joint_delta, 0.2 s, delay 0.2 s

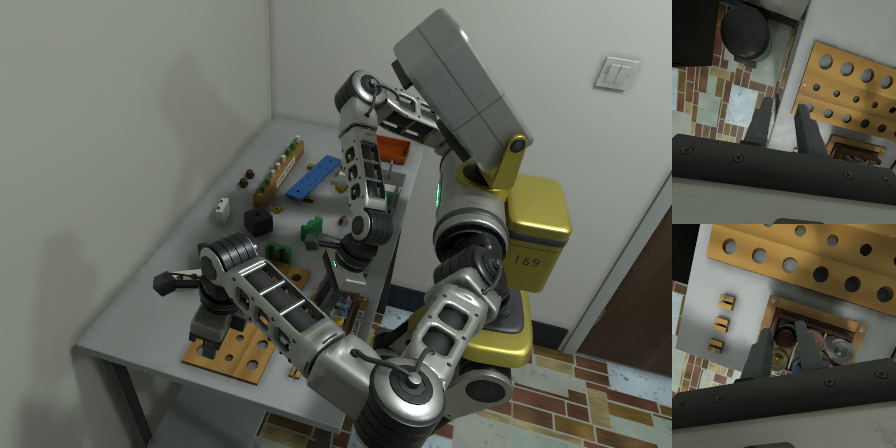R joints 117 -17 -107 105 -96 63 99, 300 163 89, 37 18 -91, 44 -90 0, 27. L joints 125 73 -116 107 -84 85 33, 436 360 170, 21 -1 -98, 0 -100 1, 27. Torso joints 386. Base. Camera 179 792 833, 13 -76 -64, -97 -22 6

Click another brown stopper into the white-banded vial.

R510519513508513507486500 L500500500501500500501500 B500500500
